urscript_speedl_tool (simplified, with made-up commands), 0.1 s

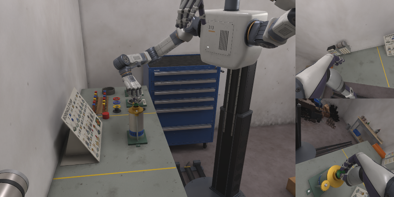R -72 544 1277, 0 100 0, 61 0 -80, 4, tips 15 36 124, 24 55 125, 6 56 125, -10 42 60, -22 40 54. L 147 92 871, 0 100 0, 79 0 61, 96, tips 15 12 123, 21 -106 124, 4 -106 125, -13 -107 122, -28 -104 102. Base. Camera 1589, 0 39 92, 100 1 0

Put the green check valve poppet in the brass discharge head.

right: speedl(in_tool([-0.004, -0.003, 0.049, 0.00, 0.00, 0.00]), a=5)
right: rq_move(255)
right: set_thumb([0.000, 0.000, 0.000])
right: set_index([0.000, 0.000, 0.000])
right: set_middle([0.000, 0.000, 0.000])
right: set_ring([0.000, 0.000, 0.000])
right: set_little([0.000, 0.000, 0.000])
left: speedl(in_tool([0.000, 0.000, 0.000, 0.00, 0.00, 0.00]), a=5)
left: rq_move(0)
left: set_thumb([0.000, 0.000, 0.000])
left: set_index([0.000, 0.000, 0.000])
left: set_middle([0.000, 0.000, 0.000])
left: set_ring([0.000, 0.000, 0.000])
left: set_little([0.000, 0.000, 0.000])
set_base([0.000, 0.000, 0.00])
